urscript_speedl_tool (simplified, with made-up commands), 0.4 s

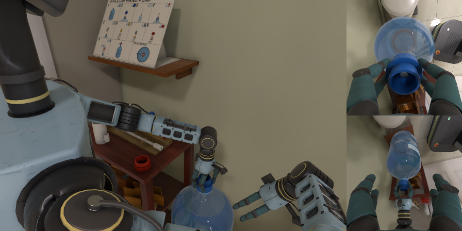R 247 559 482, -31 84 45, -83 0 -56, 112, tips 19 -66 131, 19 66 131, -19 66 131, -19 -66 131. L 121 666 674, 0 100 0, -71 0 -71, 52, tips 19 34 131, 19 -35 131, -19 -37 131, -19 37 131. Base. Camera 1453, -1 46 89, 100 1 0

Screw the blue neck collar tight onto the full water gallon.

right: speedl(in_tool([0.000, 0.000, 0.000, 0.00, 0.00, 0.00]), a=5)
right: rq_move(0)
right: set_thumb([0.000, 0.000, 0.000])
right: set_index([0.000, 0.000, 0.000])
right: set_middle([0.000, 0.000, 0.000])
right: set_ring([0.000, 0.000, 0.000])
left: speedl(in_tool([0.002, 0.001, 0.001, 0.02, -0.01, 2.08]), a=5)
left: rq_move(170)
left: set_thumb([0.000, 0.000, 0.000])
left: set_index([0.000, 0.000, 0.000])
left: set_middle([0.000, 0.000, 0.000])
left: set_ring([0.000, 0.000, 0.000])
set_base([0.000, 0.000, 0.000])
